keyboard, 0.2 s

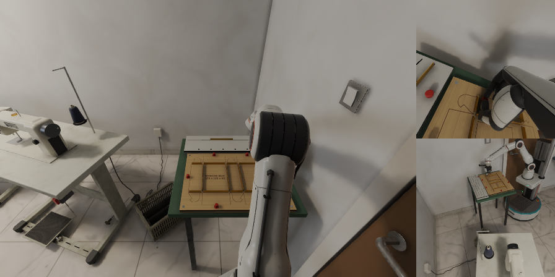R 321 654 641, -10 99 3, 96 11 -25, 0, tips 24 51 154, 26 80 156, 9 61 101, -14 57 89, -30 56 81. Base. Head -23 36. Camera 1473, 0 59 81, 100 0 0

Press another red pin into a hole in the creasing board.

> r6 middle 0 0 -2 ring 0 0 -3 little 0 0 -1
